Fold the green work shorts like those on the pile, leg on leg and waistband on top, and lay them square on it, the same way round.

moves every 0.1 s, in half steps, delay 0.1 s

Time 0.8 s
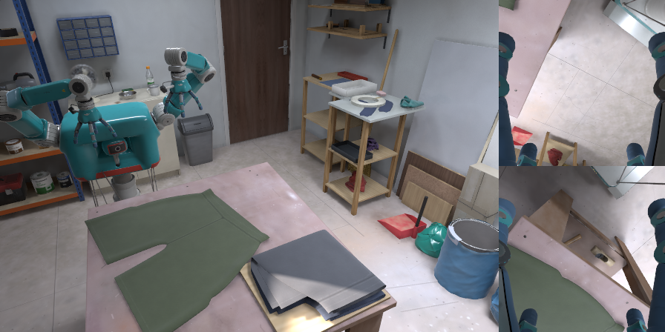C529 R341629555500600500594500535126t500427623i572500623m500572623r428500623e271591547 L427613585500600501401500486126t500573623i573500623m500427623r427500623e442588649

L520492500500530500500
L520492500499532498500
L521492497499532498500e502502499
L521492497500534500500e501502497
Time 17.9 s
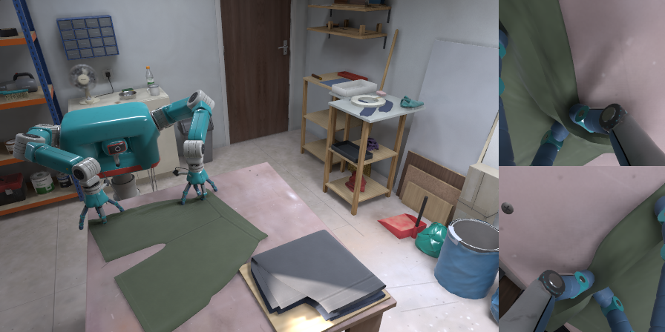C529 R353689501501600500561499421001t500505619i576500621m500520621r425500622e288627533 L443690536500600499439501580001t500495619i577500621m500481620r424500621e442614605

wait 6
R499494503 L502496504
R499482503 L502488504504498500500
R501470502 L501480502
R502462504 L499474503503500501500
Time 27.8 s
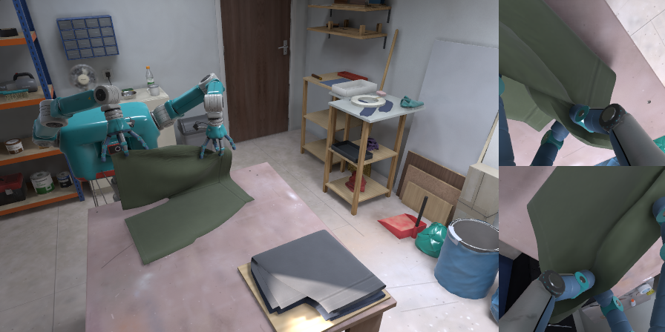C529 R384629516521591464546458421001t500505619i575500621m500520621r425500622e307603557 L462654563500600500450500586000t500495619i576500621m500481620r424500621e452603635

hold
hold
hold
R496496502 L498496501 B501500501
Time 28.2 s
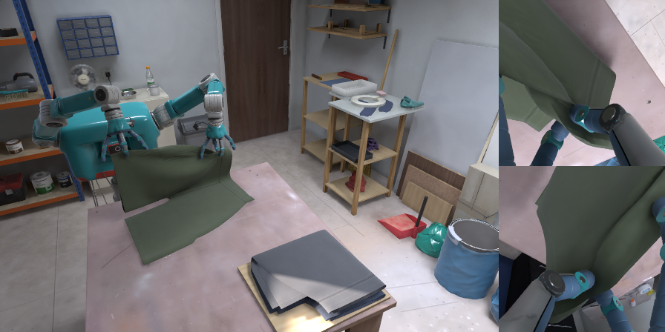C529 R384629516521591464546458421001t500505619i575500621m500520621r425500622e307603557 L462654563500600500450500586000t500495619i576500621m500481620r424500621e452603635

R495496504 L497496503 B502500502
R494496505500502500500 L495496504 B503500505
R493496508 L493496508 B504500508
R491496513 L492496510500502500500 B506500510
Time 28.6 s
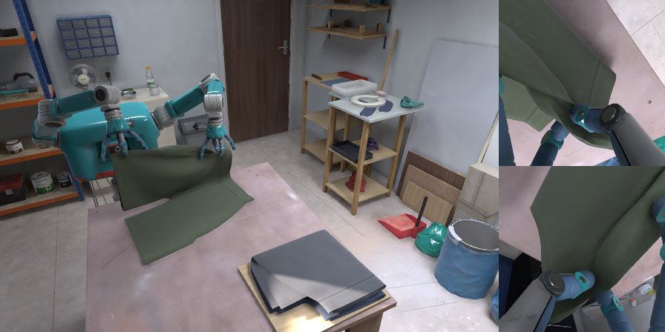C529 R384629516521591464546458421001t500505619i575500621m500520621r425500622e306602555 L462654563500600500449500586000t500495619i576500621m500481620r424500621e452603636

R485496516500502500500 L489496509 B508501511
R480496514500504500500 L486498504500504500500 B509501512
R477496513500504500500 L484498503500504500500 B510502513
R471494513499504498500e466480487 L481496502500506500500 B511502513
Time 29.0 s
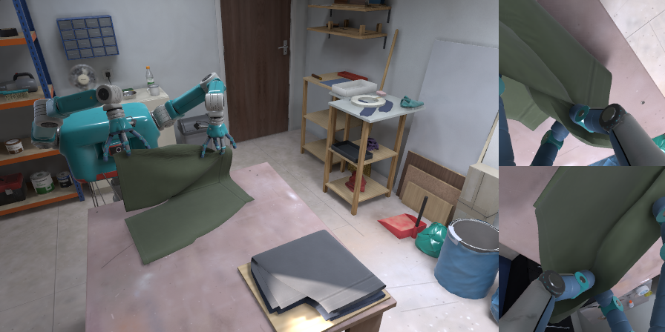C529 R385629517521591464547458422001t500505619i575500621m500520621r425500622e306600550 L463654565500600500448500585000t500495619i576500621m500481620r424500621e453603637

R468496512500506500500e463478490 L478496499500506500500 B512503513
R464498512500506500500 L473498494500506500500 B513504513
R463496515500506500500 L474498496499506498500 B514504513
R457496513500508500500 L473498493500508500500 B515505512
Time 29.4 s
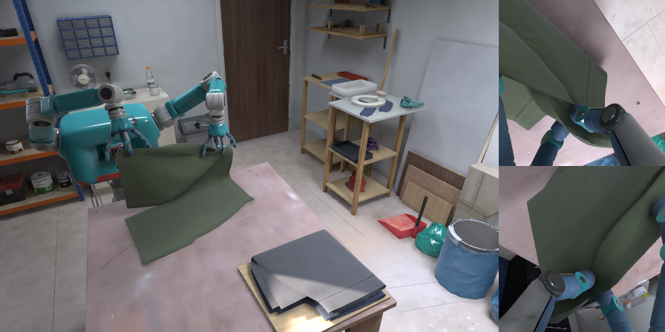C529 R387629518522591464548458423001t500505619i575500621m500520621r425500622e304596541 L463654568500600500447500585000t500495619i576500621m500481620r424500621e454602640

R455496512500508500500 L470496492500508500500 B516506512
R454496514500508500500 L468498492500508500500 B516507512
R454496514500510500500 L467498491500510500500 B516508510
R449496514500510500500 L467496491500510500500 B517509509
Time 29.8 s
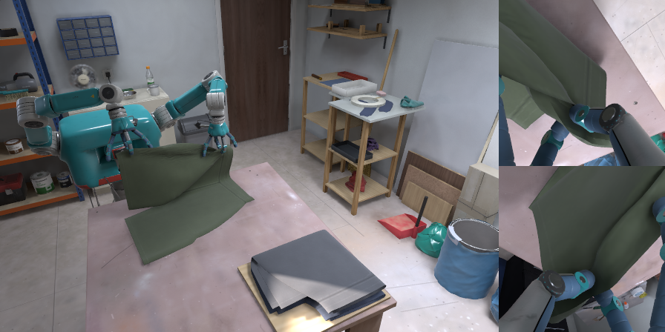C529 R387629518523591465549458423001t500505619i575500621m500520621r425500622e304592528 L464654569500600500446500584000t500495619i576500621m500481620r424500621e455601641

R449496514500510500500 L466496489500510500500e491490489 B517509508
R448498512500510500500 L466498487500510500500 B517510505
R448496512500510500500 L466496487500510500500 B517511506
R450494516500508500500e462484498 L467496491500510500500 B517512505
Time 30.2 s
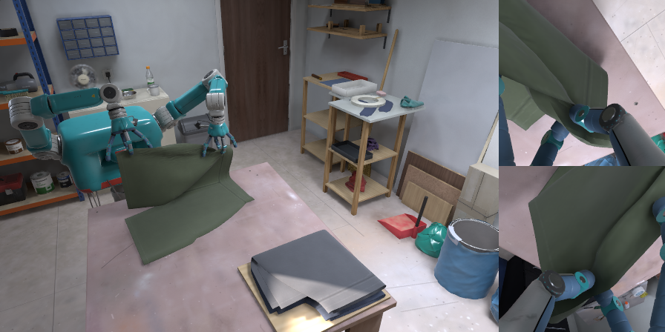C529 R387629518523591464548458423001t500505619i575500621m500520621r425500622e305590520 L463654568500600500446500584000t500495619i576500621m500481620r424500621e455600640

R451496513501508502500e462484499 L469498490500510500500 B517512502
R450498511501510502500 L466496487499508498500 B517513501
R452498511500510500500 L466496489499508498500 B517514500
R456496513500508500500 L472498491500508500500 B516514500
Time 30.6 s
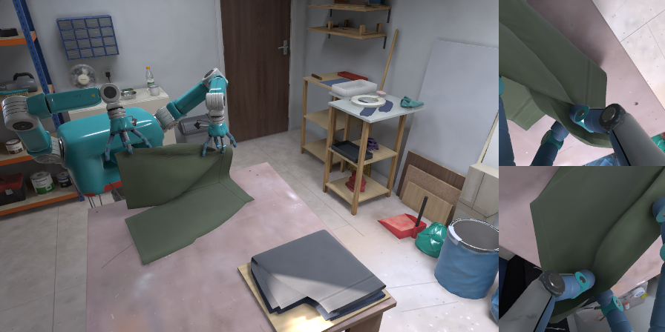C529 R386629518522591465548458423001t500505619i575500621m500520621r425500622e307587512 L463654568500600500447500585000t500495619i576500621m500481620r424500621e456599640

R459496512500508500500 L474498490500508500500 B515515497
R460496509500508500500 L472498491500508500500 B515515498
R464496512500506500500 L474496496500506500500 B515516499
R470496511500506500500 L479498498500506500500 B514516497
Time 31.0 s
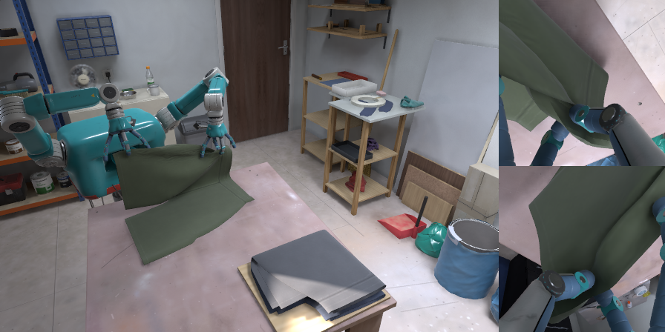C529 R385629517522591464547458423001t500505619i575500621m500520621r425500622e309585503 L462654567500600500447500585000t500495619i576500621m500481620r424500621e457598639

R471496509500506500500 L480496496500506500500 B512517496
R473496508500506500500 L482496495500506500500 B511517497
R477496508 L486496498e495492494 B511517499
R485496507 L490498502500502500500 B510517499
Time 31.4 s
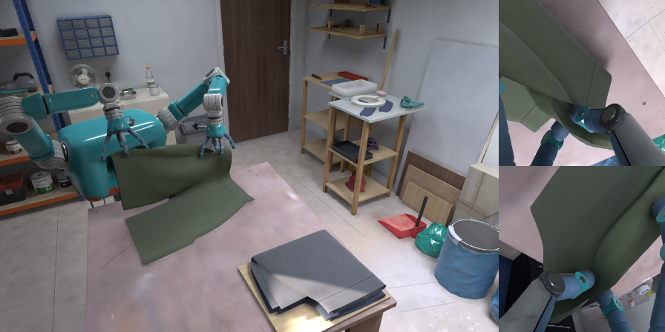C529 R383629517521591464546458422001t500505619i575500621m500520621r425500622e309584501 L461654565500600500449500586000t500495619i576500621m500481620r424500621e458597637

R490496507500502500500 L493498503 B508518497
R490496507 L494496501500502500500 B507518497
hold
R497498499 L500498500
